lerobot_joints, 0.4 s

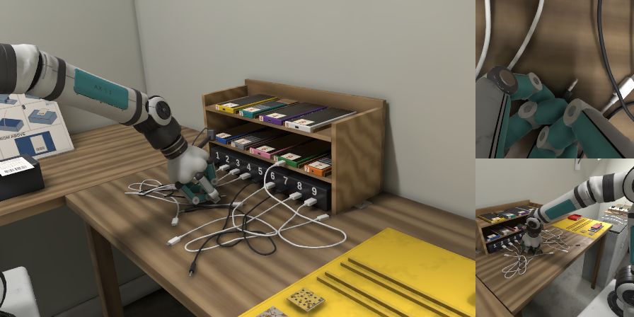R joints -19 4 116 -23 39 164, 582 117 -4, 45 -11 -89, -58 -79 -20, 12, tips 0 -14 132, -21 7 90, 9 11 130, 14 1 115, 10 -10 115. Torso joints 371. Base. Camera 165 -793 459, 45 83 -34, 86 -50 -7
{"j1.pos": -19.2, "j2.pos": 3.8, "j3.pos": 115.8, "j4.pos": -23.1, "j5.pos": 39.0, "j6.pos": 163.8, "grip.pos": 7, "thumb_x.pos": 0.0, "thumb_y.pos": -13.9, "thumb_z.pos": 131.8, "index_x.pos": -20.7, "index_y.pos": 6.8, "index_z.pos": 90.4, "middle_x.pos": 9.3, "middle_y.pos": 10.6, "middle_z.pos": 129.9, "ring_x.pos": 13.6, "ring_y.pos": 0.9, "ring_z.pos": 115.2, "little_x.pos": 10.5, "little_y.pos": -9.8, "little_z.pos": 115.3, "t1.pos": 371.5, "forward.pos": 0.0, "left.pos": 0.0, "turn_left.pos": 0.0}

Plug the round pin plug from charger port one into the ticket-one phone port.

{"j1.pos": -19.3, "j2.pos": 3.5, "j3.pos": 115.6, "j4.pos": -22.9, "j5.pos": 39.5, "j6.pos": 163.6, "grip.pos": 0, "thumb_x.pos": 0.0, "thumb_y.pos": -12.4, "thumb_z.pos": 130.6, "index_x.pos": -19.9, "index_y.pos": 6.8, "index_z.pos": 92.6, "middle_x.pos": 5.2, "middle_y.pos": 6.8, "middle_z.pos": 124.5, "ring_x.pos": 12.7, "ring_y.pos": -5.2, "ring_z.pos": 109.2, "little_x.pos": 13.5, "little_y.pos": -3.7, "little_z.pos": 109.4, "t1.pos": 371.5, "forward.pos": 0.0, "left.pos": 0.1, "turn_left.pos": 0.0}
